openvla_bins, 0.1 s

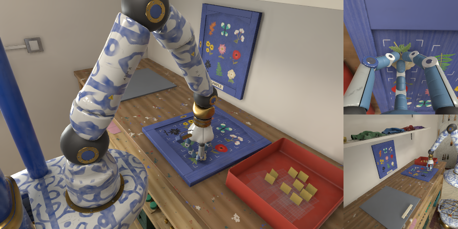R 96 153 823, -3 84 54, -5 -54 84, 7, tips 0 -11 146, 9 6 147, -10 6 147. Base. Camera 593, 3 -85 -53

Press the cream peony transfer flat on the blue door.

132 129 126 128 128 128 15 128 128 128 128 128 128 128 128 128 128 128 128
